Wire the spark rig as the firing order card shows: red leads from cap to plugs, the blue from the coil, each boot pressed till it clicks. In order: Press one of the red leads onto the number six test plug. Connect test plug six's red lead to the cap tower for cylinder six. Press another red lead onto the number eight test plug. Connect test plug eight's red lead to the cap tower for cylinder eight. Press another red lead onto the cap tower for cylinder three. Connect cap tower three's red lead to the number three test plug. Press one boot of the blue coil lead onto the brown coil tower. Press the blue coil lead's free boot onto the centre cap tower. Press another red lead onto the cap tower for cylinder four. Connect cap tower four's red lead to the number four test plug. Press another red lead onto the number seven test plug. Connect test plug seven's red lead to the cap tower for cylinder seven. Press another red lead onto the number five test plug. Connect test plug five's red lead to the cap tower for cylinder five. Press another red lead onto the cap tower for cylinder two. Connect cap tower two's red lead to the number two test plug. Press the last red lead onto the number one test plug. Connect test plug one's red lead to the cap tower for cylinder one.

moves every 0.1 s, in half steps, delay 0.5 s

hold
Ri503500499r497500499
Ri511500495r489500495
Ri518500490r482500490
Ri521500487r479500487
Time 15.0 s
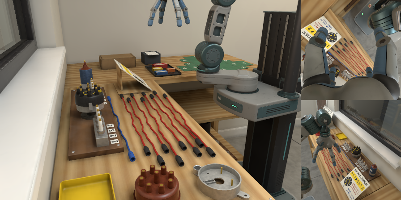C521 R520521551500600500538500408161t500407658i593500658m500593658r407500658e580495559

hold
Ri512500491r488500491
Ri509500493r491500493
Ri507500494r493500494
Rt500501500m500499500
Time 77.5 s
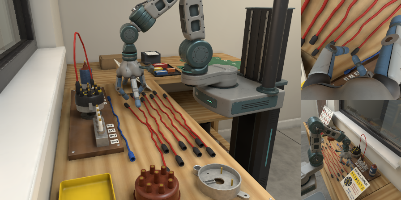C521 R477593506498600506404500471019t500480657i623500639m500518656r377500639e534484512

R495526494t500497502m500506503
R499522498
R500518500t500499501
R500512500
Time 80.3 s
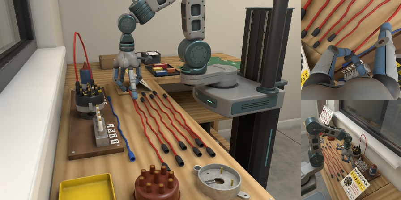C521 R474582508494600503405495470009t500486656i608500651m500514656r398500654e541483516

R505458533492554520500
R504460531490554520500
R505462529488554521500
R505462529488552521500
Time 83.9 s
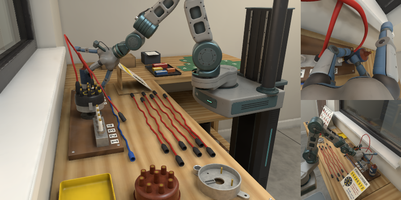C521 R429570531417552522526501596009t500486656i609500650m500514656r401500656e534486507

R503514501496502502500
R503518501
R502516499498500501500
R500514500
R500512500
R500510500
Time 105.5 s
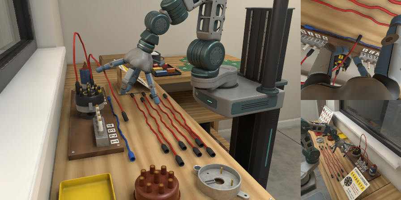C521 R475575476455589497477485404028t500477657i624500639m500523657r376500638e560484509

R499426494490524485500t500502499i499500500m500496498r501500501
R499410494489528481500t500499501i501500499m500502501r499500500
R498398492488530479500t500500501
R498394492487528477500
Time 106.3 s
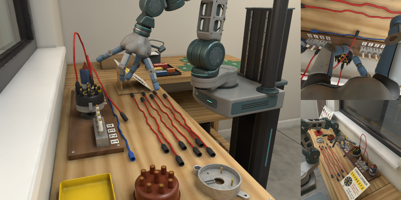C521 R476560474464593498461483410023t500478657i623500639m500520656r377500639e560484510

R500614487514530487500
R500620491515528489500
R501616493515524489500
R500610496514520491500e457512452
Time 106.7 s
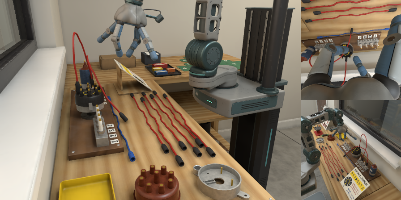C521 R476538472479598494441483421026t500478658i624500638m500522657r376500638e553483508

R500598496512516492500
R503584496511514495500
R500566500509512496500
R500548500505508497500
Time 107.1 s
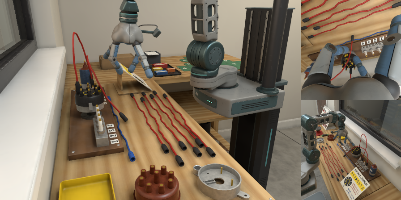C521 R477558470490599505424496435026t500478658i624500638m500522657r376500638e545484500

R500524500502504499500
hold
R500500500
hold
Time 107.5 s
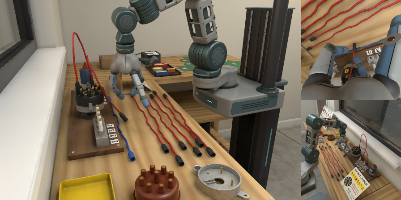C521 R477579469498599516416507446026t500478658i624500638m500522657r376500638e536487491

R500498500500498500500
R508494503497486499500
R517490507493472499500
R523484511488458499500
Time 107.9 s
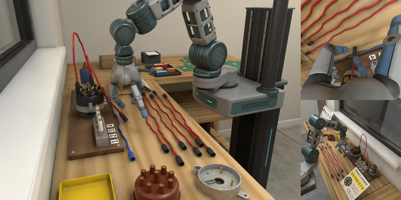C521 R477585469500598518414509450026t500478658i624500638m500522657r376500638e532489488

R528480513486450498500
R533478513486444498500
R536476514487444500500
R537474513487444500500
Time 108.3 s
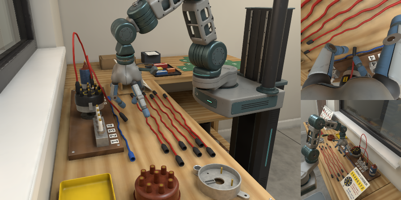C521 R478585469499599517418509443026t500478658i624500638m500522657r376500638e533488489

R538474515487442502500
R541472516487442502500
R544470517490442503500
R545466516493442503500e564512541
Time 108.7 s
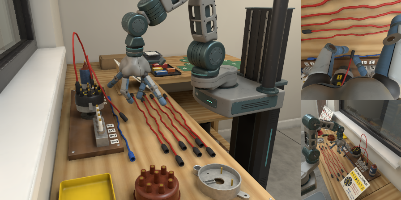C521 R484581472495600506445502417026t500478658i624500638m500522657r376500638e542484498

R537466509494440505500
R497476488493438508500
R450492469492442511500
R418516464493458508500
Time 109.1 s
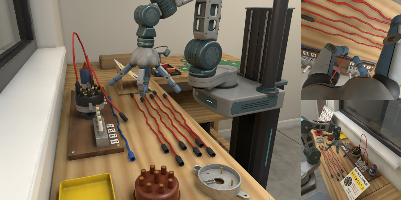C521 R493575475493600494485493401026t500478658i624500638m500522657r376500638e555483509

R411532472494476505500
R419544488497490504500
R429548501
R447542505
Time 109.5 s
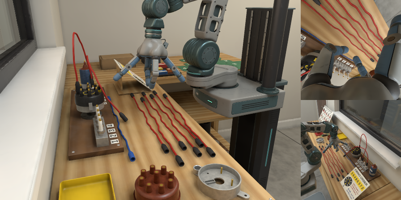C521 R496569474491599486530489405026t500478658i624500638m500522657r376500638e564486516

R462532505
R479518503
R492506502
hold
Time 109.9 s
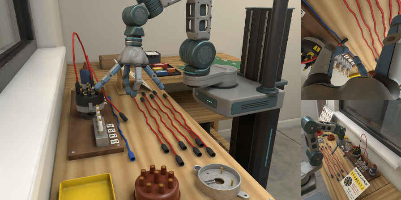C521 R479576469491598482546488412026t500478658i624500638m500522657r376500638e545483512

hold
R501516502493494495500t500501500m500499500
R502534504487488491500
R501550506483488488500
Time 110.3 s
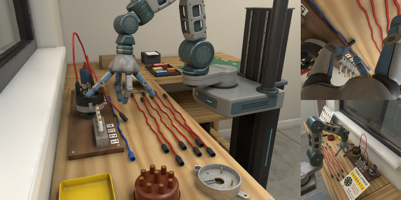C521 R472582470491598481546488412026t500478658i624500638m500522657r376500638e535484509

R502556504482490491500
R500550500488496494500
R498538501
R497524499499500498500
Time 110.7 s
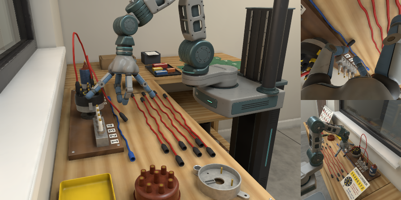C521 R472584470493597478548484414025t500478658i624500638m500522657r376500638e534484510

R497516499
R496508500
hold
hold
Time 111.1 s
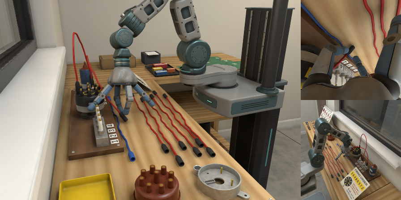C521 R472595470500595469551473418024t500478658i624500638m500522657r376500638e523487512

R501500502
Rt500505500m500495500
R501500502
R501500502t500505500m500495500
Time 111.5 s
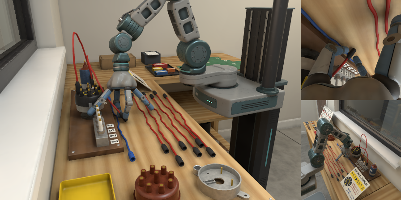C521 R471598470501595469551472419024t500478658i624500638m500522657r376500638e519488511

Rt500505500m500495500
Rt500505500m500495500
Rt500503498m500496498
Rt500507495i496500504m500488493r503500503
Rt500511493i493500506m500480488r506500506
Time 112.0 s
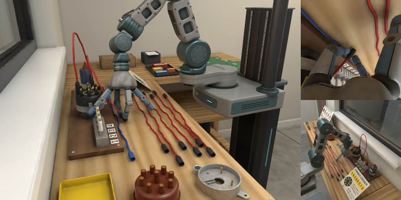C521 R472598470501595469551473419016t500483658i624500638m500518657r376500638e519488511

Rt500512493m500479487r507500506
Rt500512494i493500505r508500506
Ri493500505m500480488r507500505
Ri493500505r507500505
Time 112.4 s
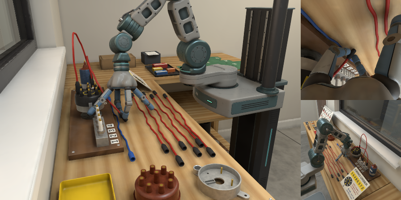C521 R472598470501595469551473419012t500486658i624500638m500516658r376500638e519488511

Ri493500505r507500505
R500496500i493500505r507500505
R500476500i493500504r507500504
R502452499i493500504r505500503
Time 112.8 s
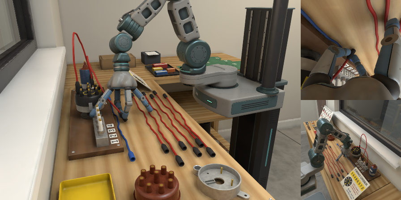C521 R472598470501595469551473419009t500487656i616500645m500515657r385500645e519488511

R509430496499500503500
R517420490501500506500i495500503r504500502
R529424482508506521500
R537436476515512537500e639488489
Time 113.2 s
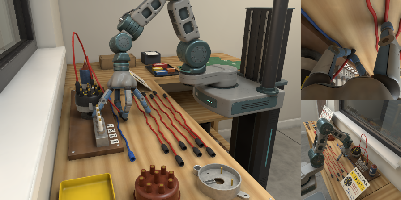C521 R472597470501595469551473419009t500486656i607500651m500515657r393500651e520488511

R543448475519516544500i499500500r503500501
R538454477517516545500
R534454479513512545500r503500501
R531450476510508544500i498500501
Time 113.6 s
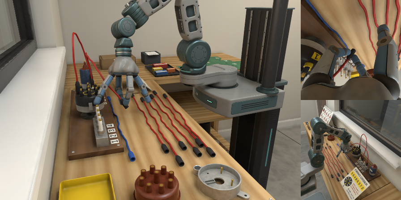C521 R474582469497595469551475418009t500486656i601500655m500515657r398500654e530485513

R510454469505504533500
R478468464501500520500
R446494466500498509500
R431512471
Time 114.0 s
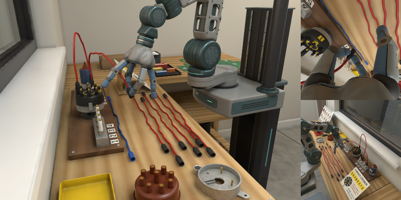C521 R481571465465592482546500411009t500486657i599500655m500515657r401500655e557484513

R427522477
R427524482
R430522483
R434520483
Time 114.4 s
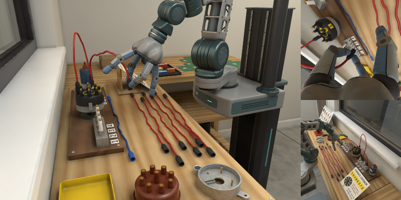C521 R480562458446583485543511410009t500486657i597500656m500514657r403500656e567485513

R444518485
R459514489
R478508495
hold
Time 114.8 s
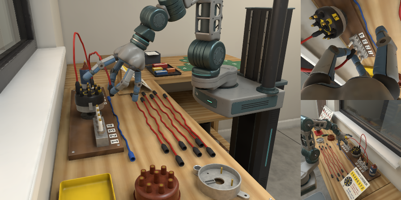C521 R465567453446583485543512411009t500486657i597500656m500514657r403500656e553483504

hold
hold
hold
hold
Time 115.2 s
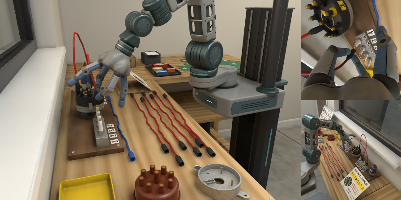C521 R454570450446583485543512411009t500486657i597500656m500514657r403500656e542484498

hold
R502506499503500501500
R502514499503498501500
R502518499
R501516502
R499514503
R500514500
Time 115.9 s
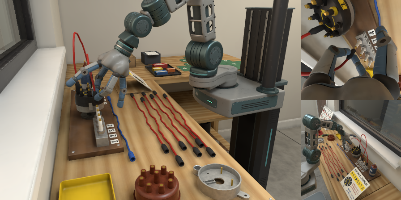C521 R454570450446583485543512411009t500486657i597500656m500514657r403500656e541484497

R500514500
R500512500
R500512500
R500512500
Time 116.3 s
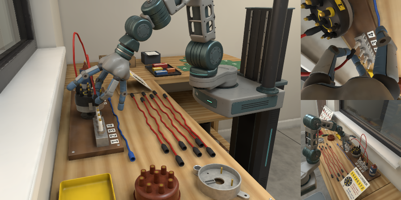C521 R454573450446583485544513411009t500486657i597500656m500514657r403500656e540485496

hold
R502508499502500499500
hold
hold
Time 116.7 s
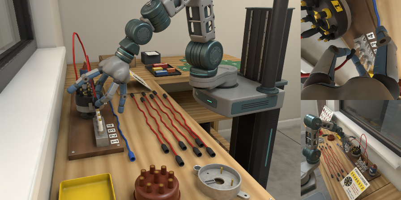C521 R454576450445582485544513411009t500486657i597500656m500514656r403500656e539485496

R500500500500500500500
hold
hold
hold
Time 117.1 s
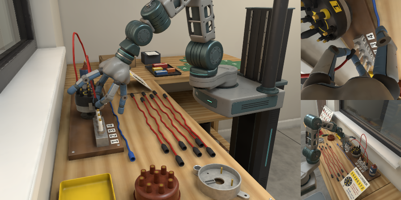C521 R454577450445582485544513411009t500486657i597500656m500514656r403500656e539485495

R498504501495502503500t500510495m500483491
R498506501487504504500t500504498m500493497
R500504500480506505500t500499500m500501500
R500504500477506507500t500497500m500503500
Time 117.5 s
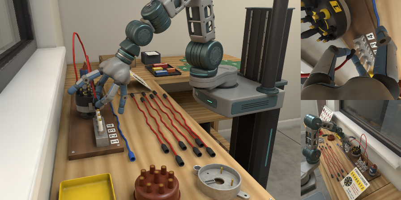C521 R454576450445582485544513411009t500486657i597500656m500514656r403500656e539485495

R498500501476506509500t500497500m500503500
R498496501476506509500
R500496500479506508500
R501498502483506506500
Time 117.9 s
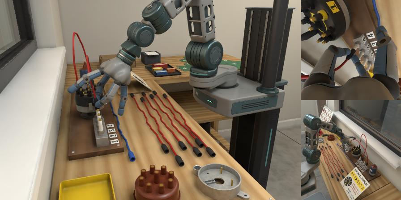C521 R454577450443580481542509410010t500485657i597500656m500514656r403500656e540485496

hold
R500498500496500502500t500501499
hold
hold
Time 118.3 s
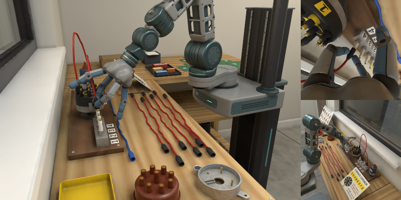C521 R454576450437572471537495407017t500482657i597500656m500517657r403500656e541484500

R500500500
R498500501t500498501i527500482m500497501r473500482
hold
Rm500496501
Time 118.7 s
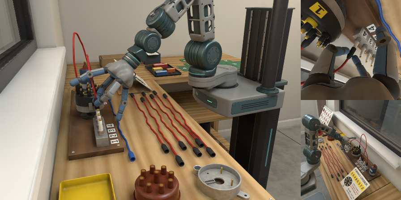C521 R454576450435569468536490407017t500482657i597500656m500517657r403500656e542484501

Rm500495500
Rt500501500m500499500
Rt500507497i499500500m500490494r501500501
Rt500515492i497500503m500478486r505500504
Rt500522486i493500506m500467475r507500506
